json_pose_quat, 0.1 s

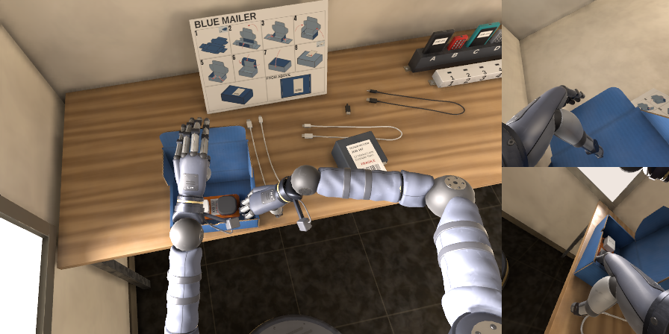R 506 -52 818, 1 -1 -100, 27 96 -1, 70, tips 15 4 124, 21 89 126, 4 88 125, -12 89 122, -28 92 108. L 657 40 1056, 85 -43 -29, -26 13 -96, 96, tips 15 12 123, 21 -106 124, 4 -106 125, -13 -107 122, -28 -103 103. Base. Camera 216 93 1777, 42 -16 -89, -37 -93 -1
{"right": {"position": [0.506, -0.052, 0.818], "rotation": [0.004, 0.137, 0.991, -0.006], "gripper": 0.070, "thumb": [0.015, 0.004, 0.124], "index": [0.021, 0.089, 0.126], "middle": [0.004, 0.088, 0.125], "ring": [-0.012, 0.089, 0.122], "little": [-0.028, 0.092, 0.108]}, "left": {"position": [0.657, 0.040, 1.056], "rotation": [0.310, -0.421, 0.686, -0.507], "gripper": 0.096, "thumb": [0.015, 0.012, 0.123], "index": [0.021, -0.106, 0.124], "middle": [0.004, -0.106, 0.125], "ring": [-0.013, -0.107, 0.122], "little": [-0.028, -0.103, 0.103]}, "base": [0.000, 0.000, 0.000]}

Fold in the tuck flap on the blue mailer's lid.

{"right": {"position": [0.505, -0.055, 0.807], "rotation": [-0.002, 0.138, 0.990, -0.017], "gripper": 0.071, "middle": [0.004, 0.090, 0.126], "ring": [-0.012, 0.090, 0.122]}, "left": {"position": [0.668, 0.034, 1.055], "rotation": [0.320, -0.422, 0.676, -0.512], "ring": [-0.013, -0.106, 0.122], "little": [-0.028, -0.105, 0.103]}}
